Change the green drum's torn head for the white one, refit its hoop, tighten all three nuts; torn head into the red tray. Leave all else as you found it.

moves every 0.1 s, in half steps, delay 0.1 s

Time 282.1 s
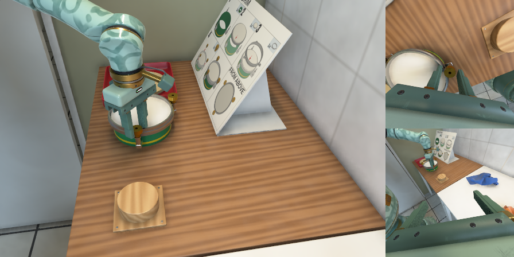C538 R449559243536546581593489465110e369561169 L469610386500600500463500407036e406534416

L498500501499394498500
L500500500500394500500
L500500500500394500500
L500498500500394497500
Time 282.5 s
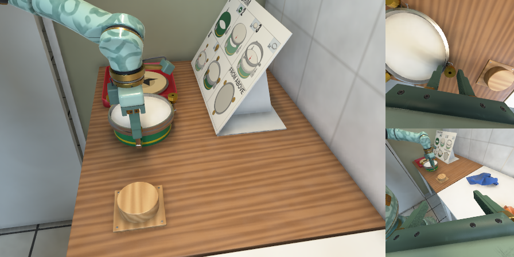C538 R449559243536546581593489465110e369561169 L469610387500600500542500409036e405537415

L499498498499396498500
L499500498500396500500
L500500500500394500500
L500500500499394498500
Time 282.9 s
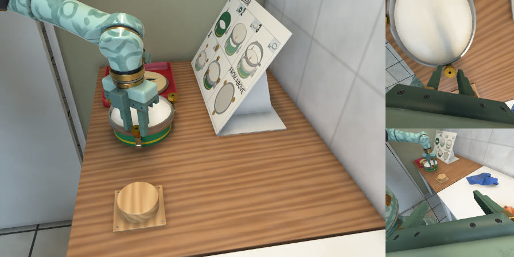C538 R449559243536546581593489465110e369561169 L469610386500600500594500467036e404540414

L498500501499394498500
L498500501500394500500
L500500500500394500500
L499500498499396498500
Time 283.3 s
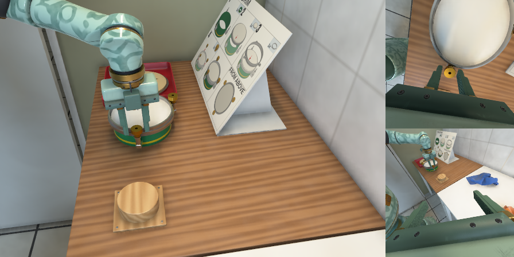C538 R449559243536546581593489465110e369561169 L469610387500600500589500546036e402544413

L499500498499396498500
L500500500500400500500
L500500500500438500500
L500498500500480500500
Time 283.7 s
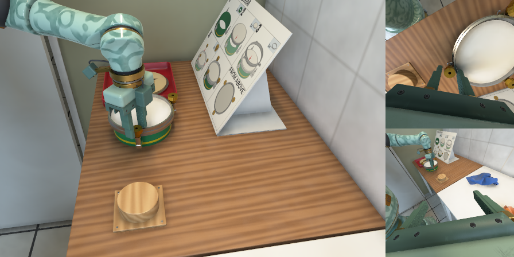C538 R449559243536546581593489465110e369561169 L469610387500600500535500594036e401548411

hold
hold
L497500500500502500479
hold
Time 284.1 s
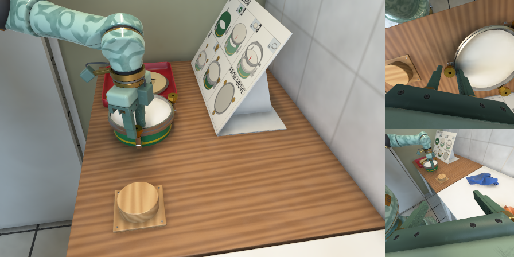C538 R449559243536546581593489465110e369561169 L469610387500600500531500595035e401548411

L500500500
hold
L500500500500508500500
L500500500500544500500
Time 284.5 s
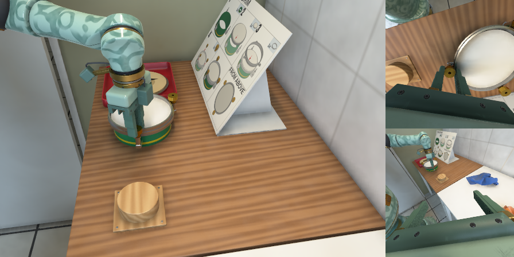C538 R449559243536546581593489465110e369561169 L469610387500600500534500594025e401547411

L500500500500584500500
L500500500501602502500
L500500500501606502500
L500500500501604502500
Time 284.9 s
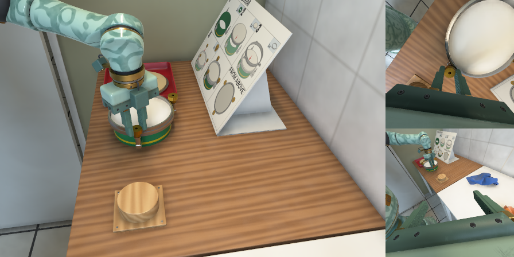C538 R449559243536546581593489465110e369561169 L469610387500600500587500549025e403543413

L500500500501604502500
L500500500501604502500
L500500500501606502500
L500500500501606502500
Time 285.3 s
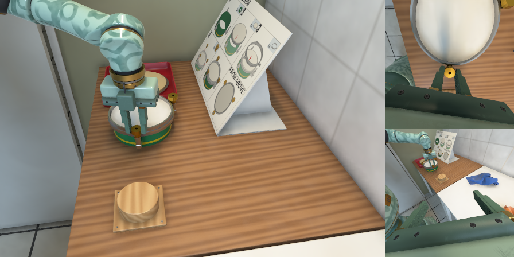C538 R449559243536546581593489465110e369561169 L469610387500600500596500471025e404539414

L498500501501606502500
L498500501501606502500
L498500501501604502500
L498500501503604500500
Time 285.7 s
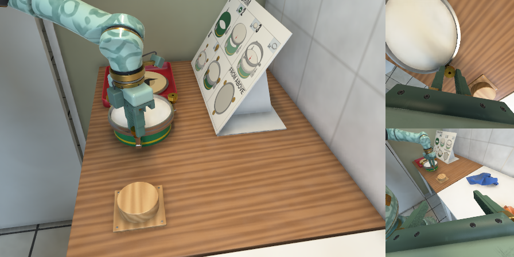C538 R449559243536546581593489465110e369561169 L469610386500600499545499411025e405536415

L498500501503604500500
L498500501503606500500
L498500501504606502500
L498500501504604502500
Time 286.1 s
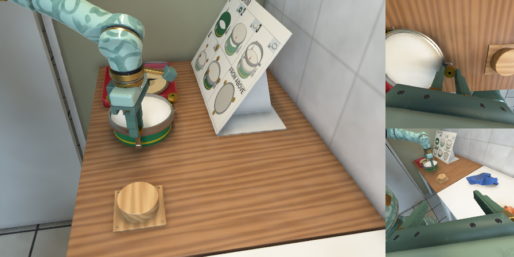C538 R449559243536546581593489465110e369561169 L469610386500600500467500406025e406533416

L500500503503604500500
L500500503503604500500
L500500503503606500500
L501500502503606500500
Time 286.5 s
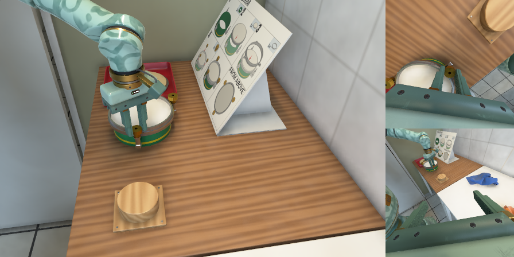C538 R449559243536546581593489465110e369561169 L469610386500600500409500458025e407531416

L501500502503604500500
L501500502501604502500
L501500502501606502500
L500500503501606502500
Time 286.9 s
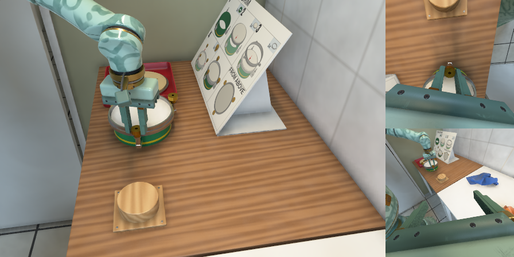C538 R449559243536546581593489465110e369561169 L469611386500600500407500536025e408529416

L498500501501598502500
L498500501503562500500
hold
hold
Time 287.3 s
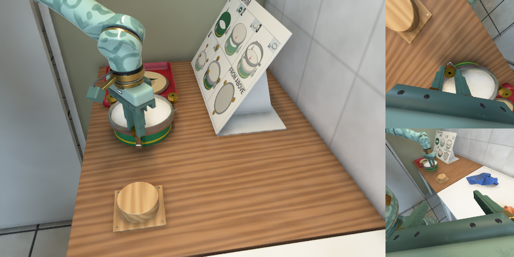C538 R449559243536546581593489465110e369561169 L469611386501600500433500575025e408528416

hold
hold
hold
L500500503
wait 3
L498502501501500502511
hold
hold
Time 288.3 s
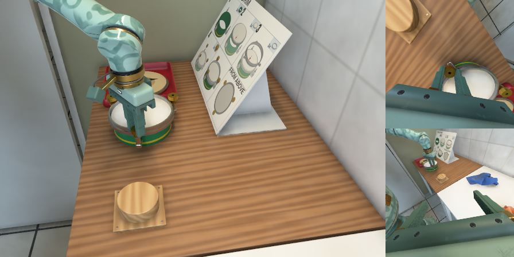C538 R449559243536546581593489465110e369561169 L468611387500600500433500574036e408528416

L500498500
L500498500500476500500
L500498500499434498500
L500500500499404498500
